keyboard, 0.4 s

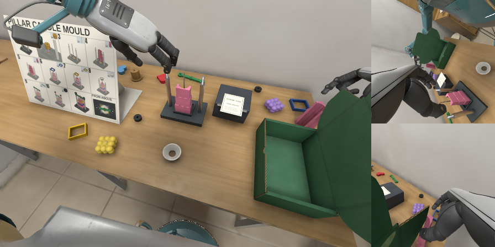R 423 307 311, -47 88 3, 6 0 100, 37, tips 15 11 124, 16 82 125, 6 44 74. L -73 190 301, 13 89 44, -96 0 28, 54, tips 15 -12 124, 21 -81 125, 4 -82 125. Base. Head 12 54. Camera 454, 0 81 59, 100 0 0

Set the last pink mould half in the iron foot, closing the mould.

R> f12 s1
